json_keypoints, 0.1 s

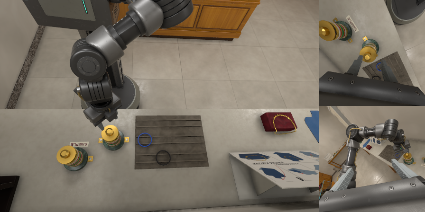R 329 64 515, 22 88 -42, 83 -39 -40, 110. L 572 230 173, 8 -2 -100, -78 62 -7, 52. Base. Camera 790 378 765, -45 6 -89, -5 99 9
{"right": {"points": [303.3, -41.8, 565.2, 275.2, 89.4, 540.4, 383.2, 38.4, 489.0]}, "left": {"points": [561.7, 232.0, 292.7, 543.6, 252.5, 170.4, 599.6, 207.5, 175.8]}, "base": [0.0, 0.0, 0.000]}

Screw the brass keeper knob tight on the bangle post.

{"right": {"points": [303.4, -41.5, 565.1, 275.4, 89.7, 540.3, 383.4, 38.7, 489.0]}, "left": {"points": [526.4, 235.0, 303.9, 517.0, 250.7, 179.9, 577.9, 214.0, 191.6]}, "base": [-0.1, 0.0, 0.000]}
